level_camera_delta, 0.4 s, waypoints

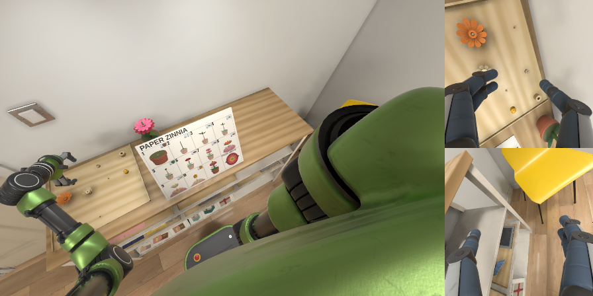R 441 859 369, 41 63 65, 62 33 -71, 126, tips 0 -75 146, 12 74 147, -12 74 147. L -634 656 296, -23 92 32, -6 -34 94, 69, tips 0 44 146, 12 -43 146, -12 -43 147. Base. Camera 1660, 0 85 53, 100 0 0

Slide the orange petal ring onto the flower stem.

R500500500500500500500 L416573422464488471501t500501500i500499500m500499500
